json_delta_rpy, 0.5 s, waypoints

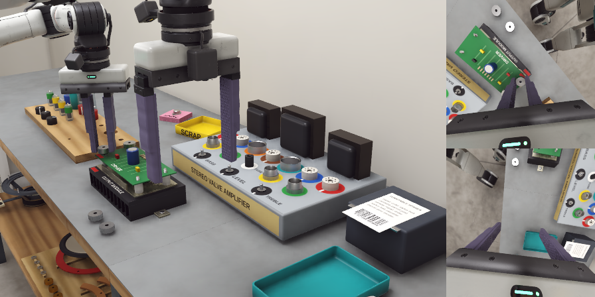R 524 -203 1016, 0 0 -100, 91 42 0, 108. L 372 180 910, 0 0 -100, -99 17 0, 24. Camera 467 -850 1288, 14 92 -36, 99 -16 -3

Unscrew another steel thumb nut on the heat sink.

{"right": {"position": {"x": -0.1, "y": 0.1, "z": 0.1}, "rotation": {"roll": 0.0, "pitch": 0.0, "yaw": 0.1}}, "left": {"position": {"x": 0.2, "y": 0.8, "z": -0.1}, "rotation": {"roll": -0.1, "pitch": 0.0, "yaw": 4.6}, "grip": 0.27}}
